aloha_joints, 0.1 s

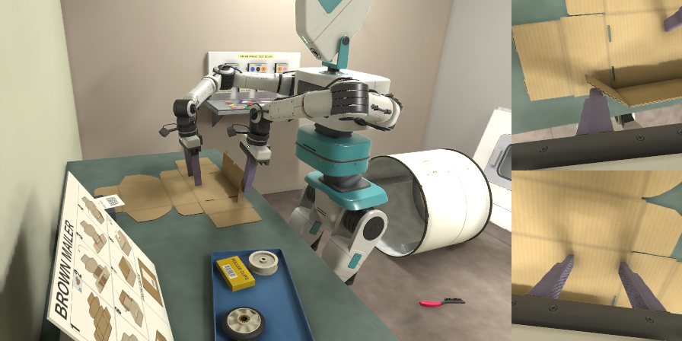R joints 97 24 -110 73 -74 80 -133, 522 -152 16, -12 0 -99, -2 -100 0, 83. L joints 108 32 -113 114 96 -62 77, 417 73 52, 10 -16 -98, -3 -99 16, 0. Torso joints 349. Base. Camera 883 1075 554, -41 -83 -37, -90 43 4
[1.894, 0.557, -1.968, 1.985, 1.678, -1.086, 1.353, 0.00, 1.689, 0.424, -1.914, 1.277, -1.288, 1.404, -2.329, 0.65, 0.349, 0.000, 0.000, 0.000]

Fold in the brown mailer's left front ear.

[1.816, 0.453, -1.902, 1.739, 1.833, -1.136, 1.181, 0.00, 1.662, 0.415, -1.923, 1.257, -1.286, 1.399, -2.353, 0.65, 0.348, 0.000, 0.000, 0.000]
